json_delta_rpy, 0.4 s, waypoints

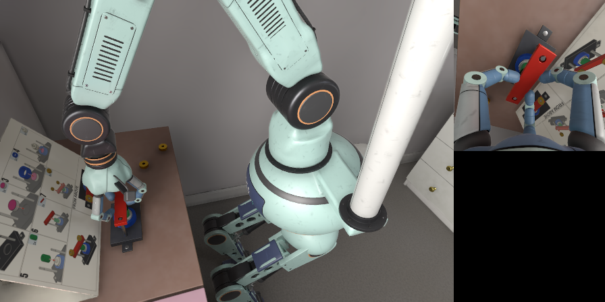R 381 39 71, 0 0 -100, 100 6 0, 34, tips 0 -25 133, 21 13 132, -21 13 132. Base. Camera 247 471 610, -20 -72 -67, -97 22 5

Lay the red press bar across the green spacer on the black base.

{"arm": {"position": {"x": 0.0, "y": 0.0, "z": -10.6}, "grip": 0.13, "thumb": {"thumb_x": 0.0, "thumb_y": 3.7, "thumb_z": -1.4}, "index": {"index_x": -3.0, "index_y": -2.7, "index_z": -1.8}, "middle": {"middle_x": 2.9, "middle_y": -2.8, "middle_z": -1.7}}}
